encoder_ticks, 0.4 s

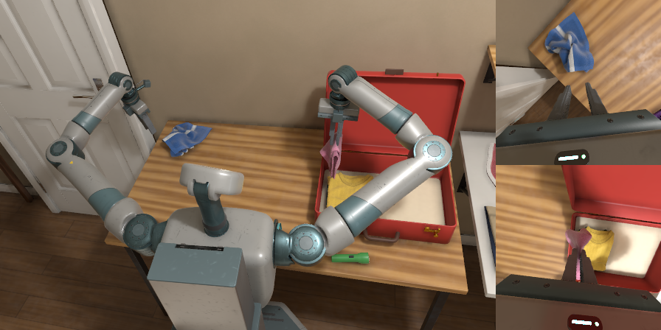R joints 116 55 -87 107 114 -106 61, 522 -311 1019, 0 6 -100, -8 -99 -6, 8. L joints 109 58 -95 83 101 -93 -13, 658 445 943, 13 -11 -99, -63 -77 0, 36. Torso joints 523. Base. Camera -574 -287 2050, 67 18 -72, 15 -98 -11
3370,2672,1057,3260,3348,847,2742,8,3293,2708,969,2994,3199,989,1897,36,523,0,0,2048

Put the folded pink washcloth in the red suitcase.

3366,2778,1053,3191,3315,807,2570,5,3293,2707,969,2994,3198,989,1898,36,524,0,0,2048
